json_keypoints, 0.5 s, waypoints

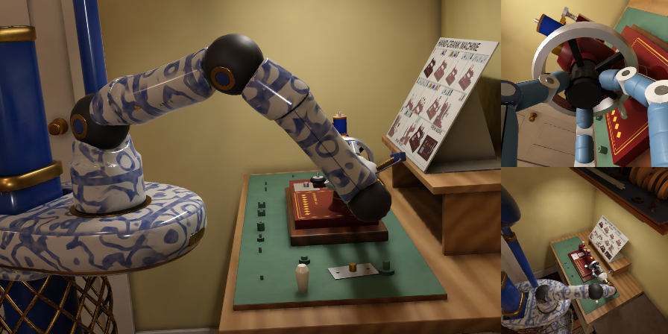R 472 280 177, -38 93 0, -4 -2 -100, 32, tips 0 -24 146, 22 12 145, -21 12 146. Base. Camera 797 -922 482, -41 88 -23, 91 40 -7
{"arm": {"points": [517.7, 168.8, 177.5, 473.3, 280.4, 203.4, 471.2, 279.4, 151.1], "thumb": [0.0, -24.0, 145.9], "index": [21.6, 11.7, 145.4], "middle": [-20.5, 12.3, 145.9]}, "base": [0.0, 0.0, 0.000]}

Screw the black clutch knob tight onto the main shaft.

{"arm": {"points": [517.3, 169.0, 176.7, 488.1, 286.7, 185.3, 456.3, 273.8, 168.2], "thumb": [0.0, -14.0, 142.0], "index": [7.7, 6.6, 139.4], "middle": [-8.4, 2.4, 139.9]}, "base": [-0.1, 0.3, 0.000]}
